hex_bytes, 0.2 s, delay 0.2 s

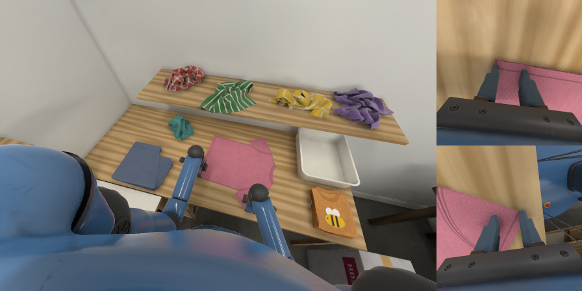R 161 816 184, 0 100 0, -33 0 -94, 36. L -104 816 375, 1 100 0, 33 0 95, 36. Base. Camera 1610, 0 82 57, 100 0 0

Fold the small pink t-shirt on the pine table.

8008018048077FB800B938018028108037FE808B94800800800
